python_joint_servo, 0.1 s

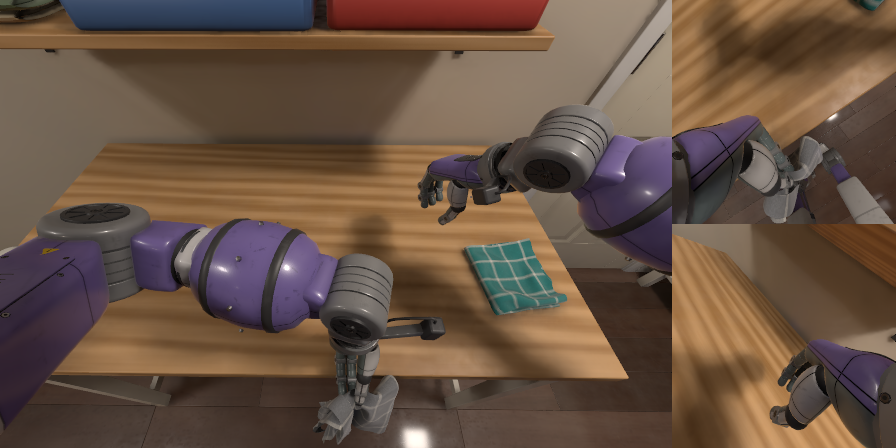R joints 74 59 -54 120 54 -67 31, 490 -180 942, 0 0 -100, 91 42 0, 29, tips 15 25 124, 21 69 125, 4 69 125, -12 69 122. L joints 86 18 -98 121 64 -89 104, 222 -38 830, -68 0 -73, -73 1 68, 0, tips 12 -36 124, 20 -49 125, 3 -51 126, -13 -47 122. Torso joints 440. Base. Head 0 52. Camera 158 0 1318, 62 0 -78, 0 -100 0
right.servo_j([1.287, 1.038, -0.937, 2.102, 0.951, -1.163, 0.539])
right.gripper.move(0.029)
right.move_thumb(0.015, 0.025, 0.124)
right.move_index(0.021, 0.069, 0.125)
right.move_middle(0.004, 0.069, 0.125)
right.move_ring(-0.012, 0.069, 0.122)
left.servo_j([1.507, 0.316, -1.702, 2.118, 1.119, -1.556, 1.822])
left.gripper.move(0.000)
left.move_thumb(0.012, -0.036, 0.124)
left.move_index(0.020, -0.049, 0.125)
left.move_middle(0.003, -0.051, 0.126)
left.move_ring(-0.013, -0.047, 0.122)
torso.move(0.440)
base.move(0.000, 0.000, 0.000)
head.move(0.001, 0.899)

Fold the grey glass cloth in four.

right.move_ring(-0.012, 0.070, 0.122)
left.servo_j([1.518, 0.323, -1.687, 2.076, 1.136, -1.545, 1.772])
left.move_thumb(0.019, -0.066, 0.111)
left.move_index(0.019, -0.032, 0.117)
left.move_middle(0.004, -0.042, 0.121)
left.move_ring(-0.013, -0.048, 0.122)
